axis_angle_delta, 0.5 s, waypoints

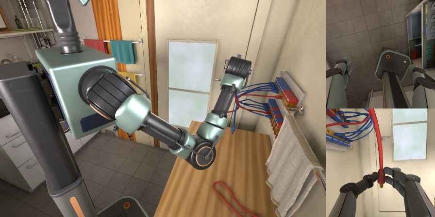R 686 -239 1303, 87 46 -20, -47 88 0, 10, tips 0 -12 144, 12 14 146, -12 15 146. L 273 255 800, 0 0 -100, 25 -97 0, 126, tips 0 75 145, 12 -74 147, -12 -74 147. Base. Camera -68 -616 1523, 54 67 -51, 77 -63 -2

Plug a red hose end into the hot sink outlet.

right position: -0.1 0.0 0.6; rotation: -0.60 0.46 0.66 0.2; gripper: 0.0; thumb: 0.0 3.0 -2.0; index: 0.0 -2.6 -1.3; middle: 0.0 -2.8 -1.4
left position: -0.1 0.0 0.1
base: 0.1 0.0 0.0
